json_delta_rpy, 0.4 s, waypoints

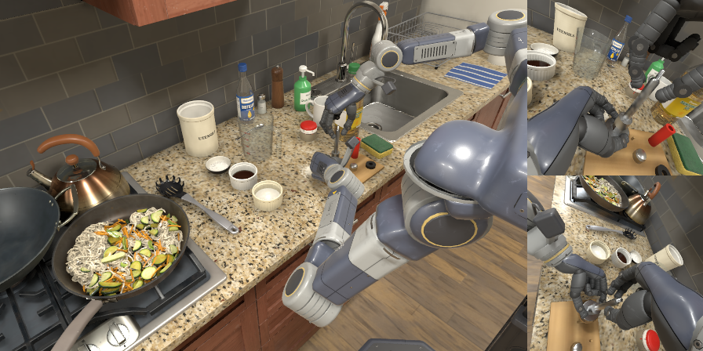R 501 -96 179, 0 0 -100, 54 84 0, 18, tips 15 31 124, 24 63 125, 6 63 125, -10 40 66, -21 39 60. L 504 -93 79, 23 -84 -49, -97 -26 -1, 17, tips 18 -24 124, 16 -68 125, 6 -44 66, -10 -42 59, -22 -41 53. Base. Camera -38 622 759, 60 -48 -64, -66 -75 -4

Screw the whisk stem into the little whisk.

{"right": {"position": {"x": 1.8, "y": -1.2, "z": -0.9}, "rotation": {"roll": -0.3, "pitch": 0.0, "yaw": 41.1}, "thumb": {"thumb_x": 0.1, "thumb_y": 0.1, "thumb_z": 0.1}, "index": {"index_x": 0.0, "index_y": -0.1, "index_z": 0.0}, "middle": {"middle_x": 0.0, "middle_y": -0.1, "middle_z": 0.0}, "ring": {"ring_x": -0.1, "ring_y": 0.0, "ring_z": -0.7}, "little": {"little_x": 0.2, "little_y": 0.0, "little_z": 0.1}}, "left": {"position": {"x": 0.8, "y": -0.2, "z": -4.6}, "rotation": {"roll": 0.3, "pitch": 0.4, "yaw": 0.1}, "grip": 0.02, "thumb": {"thumb_x": -2.1, "thumb_y": -6.0, "thumb_z": -1.0}, "index": {"index_x": -0.2, "index_y": 3.0, "index_z": 0.0}, "middle": {"middle_x": 0.0, "middle_y": -1.0, "middle_z": -1.7}, "ring": {"ring_x": -0.1, "ring_y": -1.2, "ring_z": -2.6}, "little": {"little_x": 0.1, "little_y": -0.5, "little_z": -1.4}}, "base": {"forward": -0.1, "left": -0.2, "turn_left": 0.0}}
